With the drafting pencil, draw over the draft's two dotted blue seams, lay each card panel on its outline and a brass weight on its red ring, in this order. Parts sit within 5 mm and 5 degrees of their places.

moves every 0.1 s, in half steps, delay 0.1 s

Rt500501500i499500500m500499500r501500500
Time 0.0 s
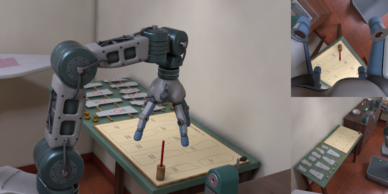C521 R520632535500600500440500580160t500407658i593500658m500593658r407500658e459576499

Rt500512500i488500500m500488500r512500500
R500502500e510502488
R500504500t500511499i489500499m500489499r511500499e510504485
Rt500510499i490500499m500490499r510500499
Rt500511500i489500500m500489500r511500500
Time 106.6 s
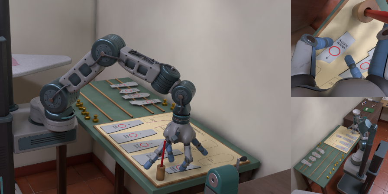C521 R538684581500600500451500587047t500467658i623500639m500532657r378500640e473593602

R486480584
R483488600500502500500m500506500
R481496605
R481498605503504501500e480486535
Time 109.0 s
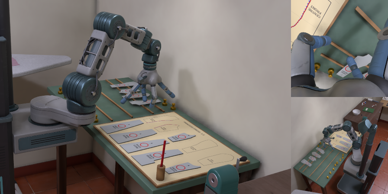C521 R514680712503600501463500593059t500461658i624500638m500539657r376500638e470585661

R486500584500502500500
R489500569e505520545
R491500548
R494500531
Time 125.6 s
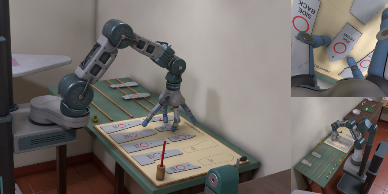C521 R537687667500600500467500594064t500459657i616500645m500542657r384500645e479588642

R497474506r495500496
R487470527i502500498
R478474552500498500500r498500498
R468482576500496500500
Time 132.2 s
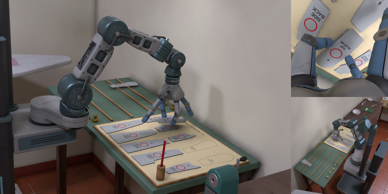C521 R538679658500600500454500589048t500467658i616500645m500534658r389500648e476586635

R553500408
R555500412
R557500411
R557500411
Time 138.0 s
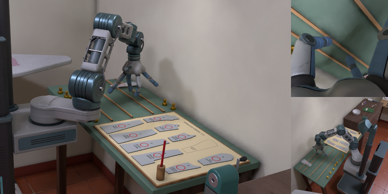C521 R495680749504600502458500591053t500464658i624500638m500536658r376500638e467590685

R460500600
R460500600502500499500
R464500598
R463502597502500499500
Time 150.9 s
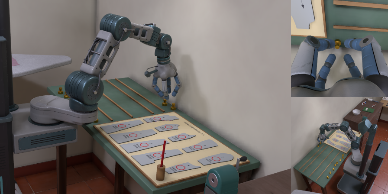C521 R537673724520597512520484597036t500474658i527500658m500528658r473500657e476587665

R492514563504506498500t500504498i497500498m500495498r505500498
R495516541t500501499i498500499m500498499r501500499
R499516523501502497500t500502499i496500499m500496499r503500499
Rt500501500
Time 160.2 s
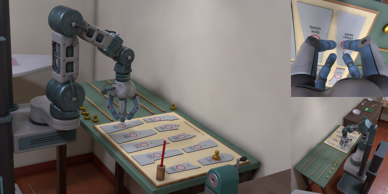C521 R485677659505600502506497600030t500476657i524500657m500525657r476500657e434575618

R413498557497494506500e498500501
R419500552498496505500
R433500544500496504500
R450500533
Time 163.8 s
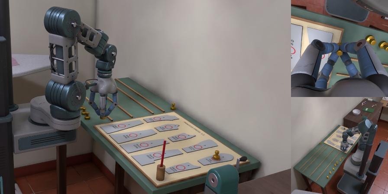C521 R468678665500600501502499600011t500485657i515500657m500515657r485500657e433575615

R572500419499508498500e492500506
R574500418499506498500
R572500419499508498500
R573500421499508498500
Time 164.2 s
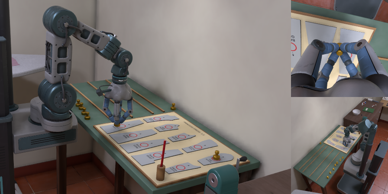C521 R484677647499600501508499600011t500485657i515500657m500515657r485500657e430575616

R575500420499508498500
R575500420499508498500
R575500420499508498500
R573500421497506499500
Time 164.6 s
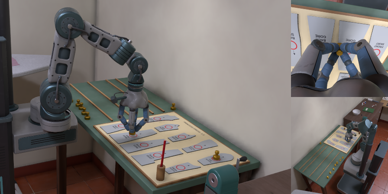C521 R500677630499600501514499599011t500485657i515500657m500515657r485500657e438576617

R573500421497506499500
R576500421499508498500
R575500420499508498500
R575500420499508498500
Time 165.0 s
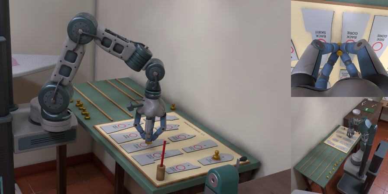C521 R516677612499600501519499598011t500485657i515500657m500515657r485500657e450579614

R574502422499508498500
R574502422499508498500e561538470
R572504426499506498500
R565506430497504499500
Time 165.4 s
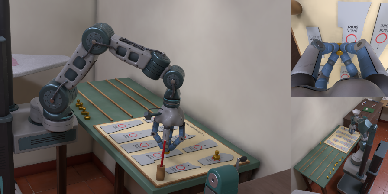C521 R531678594499600501525499597011t500485657i515500657m500515657r485500657e464586608

R554510444
R540518461499502498500
R525522478
R511524492
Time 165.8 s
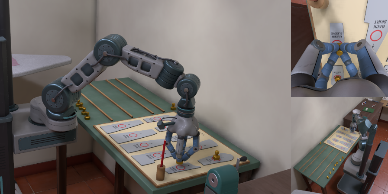C521 R541681583499600501527499596011t500485657i515500657m500515657r485500657e475594603

R503518501
hold
hold
hold
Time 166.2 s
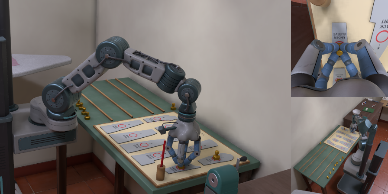C521 R542684583500600500526500596011t500485657i515500657m500515657r485500657e477595603

Rt500504498i494500497m500493497r507500497
R500500500t500499500i499500500m500499500r499500500
Rt500498500i502500500m500502500r498500500
Rt500496500i504500500m500504500r496500500
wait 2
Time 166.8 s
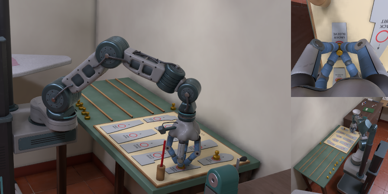C521 R542684583500600500526500596017t500482657i518500657m500518657r482500657e477595603

hold
Rt500499500m500501500r499500500
R500492500t500495500i505500500m500505500r495500500
R500478500m500505500r495500500
R497470506
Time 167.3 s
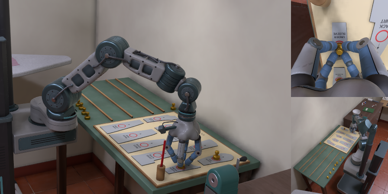C521 R542682583500600500526500596024t500478657i521500657m500521657r479500657e477595603

R491470514
R478478532r499500500
R463490554
R448496573
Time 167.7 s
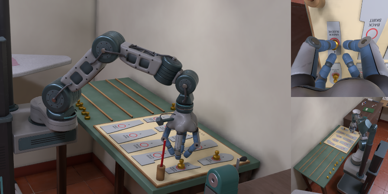C521 R539677588500600500526500596029t500476657i524500657m500524657r476500657e474591605

R442498583
R440500588e442470528
R440500588e443476525
R437498586
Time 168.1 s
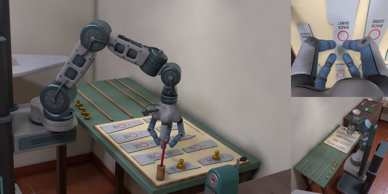C521 R526677606500600500526500596030t500476657i524500657m500524657r476500657e462584611

R437500586
R437500586
R434500585
R430500582
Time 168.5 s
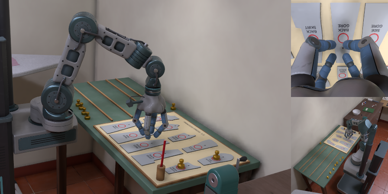C521 R513677624500600500527500596030t500476657i524500657m500524657r476500657e450579617

R429500580
R428498579
R426498578
R424500574
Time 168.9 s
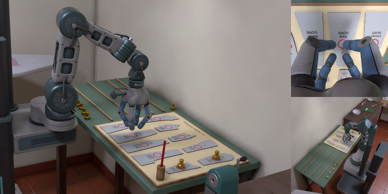C521 R495677643500600500527500596030t500476657i524500657m500524657r476500657e437575619

R423500572
R420500572
R417500571
R417500569e494498494
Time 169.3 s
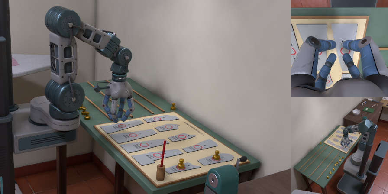C521 R480677657501600500527500596030t500476657i524500657m500524657r476500657e432575617

R418498568e504498500
R418498568e514500504
R423500568e519502510
R428500561
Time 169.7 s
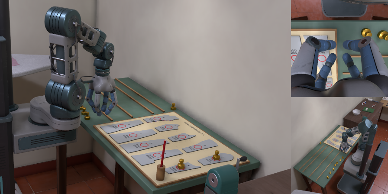C521 R460677673501600500527500596030t500476657i524500657m500524657r476500657e434575616

R437498552
R453500540
R468500526
R482500514
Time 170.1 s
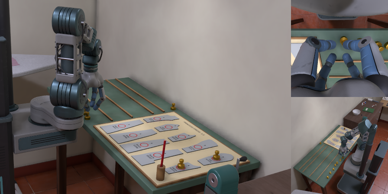C521 R450677681500600500527500596030t500476657i524500657m500524657r476500657e437575620

R492500506
hold
hold
hold
R501512502
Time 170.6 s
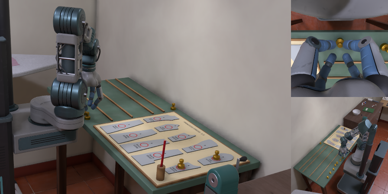C521 R448677682500600500526500596030t500476657i524500657m500524657r476500657e438575621

R500524504
R500534504
R498536501t500501500r501500500
R500530500t500503499i495500498m500495498r505500498
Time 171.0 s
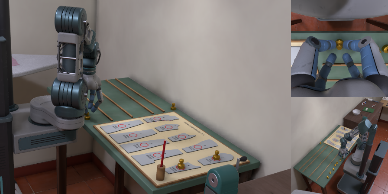C521 R448683683500600500526500596030t500476657i524500657m500524657r476500657e439575626

R500520500t500503500i497500500m500497500r503500500
R500510500t500503499i496500499m500495499r505500499
Rt500501501i500500501m500500501r500500501
Rt500503499i497500499m500496499r504500499
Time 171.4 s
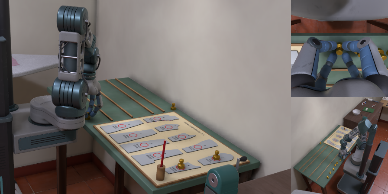C521 R448687683500600500526500596023t500479657i521500656m500520657r480500657e439575628

Rt500503501i498500501m500497501r503500501
Rt500504501i497500501m500496501r504500501
Rt500504501i497500501m500497501r503500501
Rt500505500i496500500m500495500r505500500
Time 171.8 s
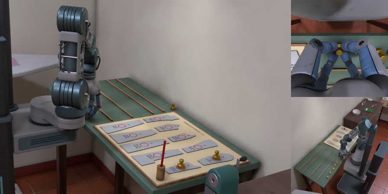C521 R448686683500600501526500596016t500482658i519500657m500517658r483500658e439575628

Rt500506499i495500500m500495500r506500500
Rt500501499i495500500m500499500r501500500
Rt500504498i495500498m500494497r505500497
Rt500508496i491500495m500489494r511500494
R500498500t500510495i489500493m500487492r513500492
R502486499t500507496i491500494m500490494r510500494
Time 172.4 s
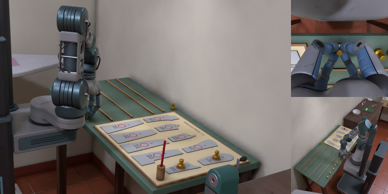C521 R448686683500600500526500596011t500485658i516500658m500515658r485500658e439575628

R505470497i491500495m500490495r510500495
R523464488
R545466478t500507497m500489495
R570474465t500508496i489500495m500488494r512500494
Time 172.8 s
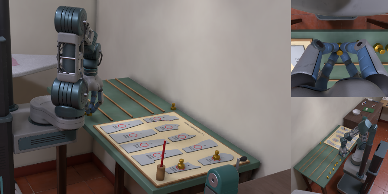C521 R452680681500600501526499596011t500485657i516500657m500515657r485500657e439575623

R588484456t500509496i488500494m500486493r513500493
R596492451r514500493
R598498450
R599500448
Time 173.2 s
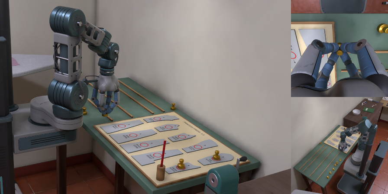C521 R471677672499600501526499596011t500485657i516500657m500515657r486500657e436575619

R600500449
R600500449
R600502449
R600502449
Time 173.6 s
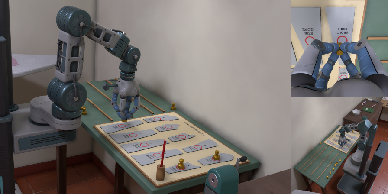C521 R492677661499600501526500596011t500485657i516500657m500515657r486500657e441575623

R600500449
R601500451
R601500451e563524503
R601502451
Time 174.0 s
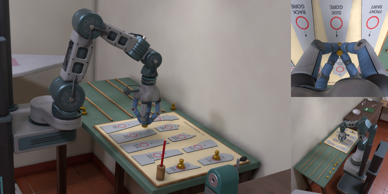C521 R513677650499600501526500596011t500485657i516500657m500515657r486500657e453578626

R600502449
R601500451
R601500451
R599502452
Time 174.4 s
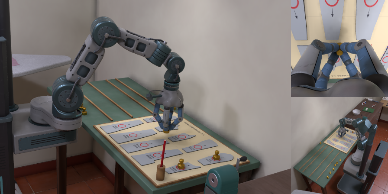C521 R535677638499600501526500596011t500485657i516500657m500515657r486500657e468584626

R599504452
R592506456
R581508462
R564514471
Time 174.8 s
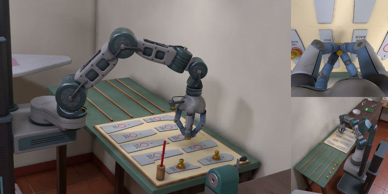C521 R555678628499600501526500596011t500485657i516500657m500515657r486500657e484592625

R544520481
R523524492
R509524500
R501514502
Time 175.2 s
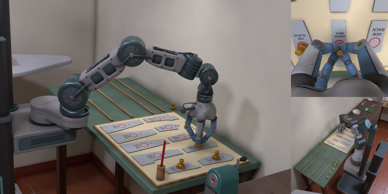C521 R563682624499600501526500596011t500485657i516500657m500515657r486500657e493599625

hold
hold
hold
R500500500t500507497i490500495m500489495r510500495
Rt500502499i497500498m500496498r504500498
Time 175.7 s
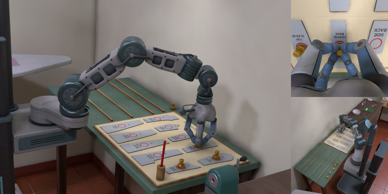C521 R563684624500600500526500596011t500485657i516500657m500515657r486500657e493600625

Rt500499500i501500500m500501500r499500500
Rt500497500i503500500m500503500r497500500
Rt500496500i504500500m500504500r496500500
hold
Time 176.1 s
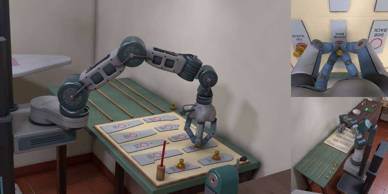C521 R563684624500600500526500596015t500483658i518500657m500517658r483500658e493600625

Rt500497500i501500500r497500500
hold
R500498500t500495500i504500500m500505500r494500500
R500486500i505500500r495500500
R499472503
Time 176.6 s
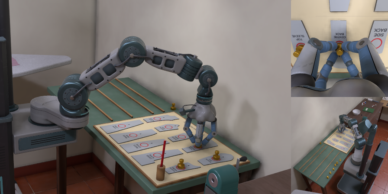C521 R563683624500600500526500596025t500478658i521500657m500522658r478500658e493599625

R492464506e486490499
R481464510
R458472522
R435482539
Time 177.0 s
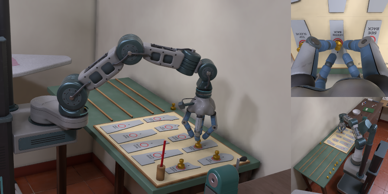C521 R561677625500600500527500596030t500476658i525500657m500524658r476500658e490597625

R418490550
R408494553
R406498554
R406498554
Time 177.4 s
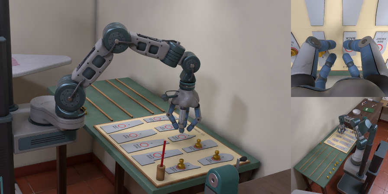C521 R544674635500600500526500596030t500476658i525500657m500524658r476500658e476587626

R407500556
R406500557
R406500557
R406500554
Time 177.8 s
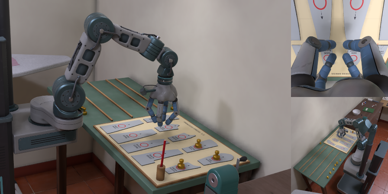C521 R524674647501600500526500596030t500476658i525500657m500524658r476500658e461580628

R406500554
R407498556
R407498556
R407500556
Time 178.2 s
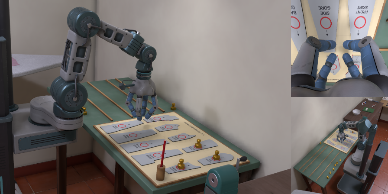C521 R501674661501600500527500596030t500476658i525500657m500524658r476500658e445576626

R407500556
R406500558
R406500558e483500493
R407500556
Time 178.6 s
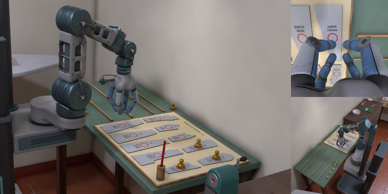C521 R483674671501600500527500596030t500476658i525500657m500524658r476500658e440575623

R405498555
R409498559
R408502558
R411502554
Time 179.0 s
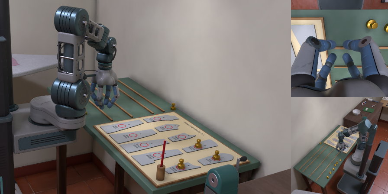C521 R463674683501600500527500596030t500476658i525500657m500524658r476500658e440575623

R425506546
R439508539e525500534
R458510527e523500531
R477512517e515500524
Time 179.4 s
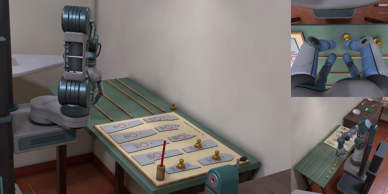C521 R447675692500600500527500596030t500476658i525500657m500524658r476500658e444575629

R489508506
hold
hold
R499512503
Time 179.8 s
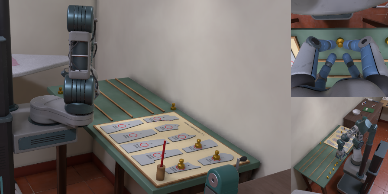C521 R444677694500600500526500596030t500476658i525500657m500524658r476500658e446575632

R498526505
R498534505
R499536503t500503500i497500500m500497500r503500500
R500530500t500504499i496500499m500495498r505500498
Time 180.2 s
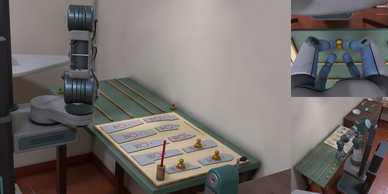C521 R443682695500600500526500596030t500476658i525500657m500524658r476500658e446575636

R500520500500500500500t500503500i497500500m500497500r503500500
R499510498t500503498i496500498m500495498r505500498
Rt500499500i501500500m500501500r499500500
Rt500499501i500500501m500501501r499500501
